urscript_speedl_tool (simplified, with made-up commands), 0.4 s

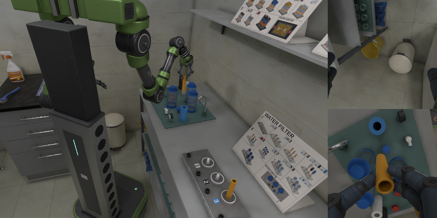R 161 572 1245, 0 100 1, -100 0 0, 13, tips 0 -15 144, 12 15 146, -12 15 146. L -473 726 1300, 32 90 30, -92 37 -15, 126, tips 0 75 145, 12 -74 147, -12 -74 147. Base. Camera 883, 2 56 83, 100 -4 0

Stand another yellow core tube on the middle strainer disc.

right: speedl(in_tool([0.248, -0.107, 0.041, -0.01, 0.00, 0.59]), a=5)
right: rq_move(255)
right: set_thumb([0.000, 0.000, 0.000])
right: set_index([0.000, 0.000, 0.000])
right: set_middle([0.000, 0.000, 0.000])
left: speedl(in_tool([0.000, 0.000, 0.000, 0.00, 0.00, 0.00]), a=5)
left: rq_move(0)
left: set_thumb([0.000, 0.000, 0.000])
left: set_index([0.000, 0.000, 0.000])
left: set_middle([0.000, 0.000, 0.000])
set_base([0.000, 0.000, 0.000])
